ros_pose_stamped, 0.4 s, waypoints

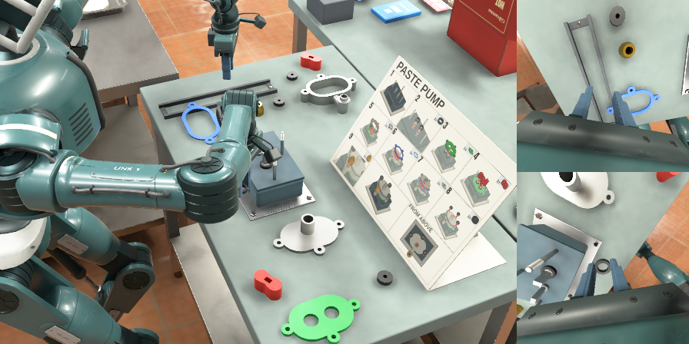R 425 -52 94, 0 0 -100, -59 -81 1, 26. L 450 374 103, 1 0 -100, -25 -97 0, 36. Base. Camera 303 -1039 1044, 12 73 -68, 99 -16 0
right_pose: {position: {x: 0.4251, y: -0.0517, z: 0.0937}, orientation: {x: 0.950, y: -0.312, z: -0.001, w: 0.003}}
right_gripper: {position: 0.0261}
left_pose: {position: {x: 0.4496, y: 0.3743, z: 0.1034}, orientation: {x: -0.992, y: 0.127, z: -0.004, w: 0.000}}
left_gripper: {position: 0.0357}
base: {forward: 0.0000, left: 0.0000, turn_left: 0.000}

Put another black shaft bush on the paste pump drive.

right_pose: {position: {x: 0.4767, y: 0.0576, z: 0.1326}, orientation: {x: 0.950, y: -0.312, z: 0.004, w: 0.002}}
right_gripper: {position: 0.0000}
left_pose: {position: {x: 0.4496, y: 0.3744, z: 0.1031}, orientation: {x: -0.992, y: 0.127, z: -0.004, w: 0.000}}
base: {forward: -0.0002, left: -0.0001, turn_left: 0.000}
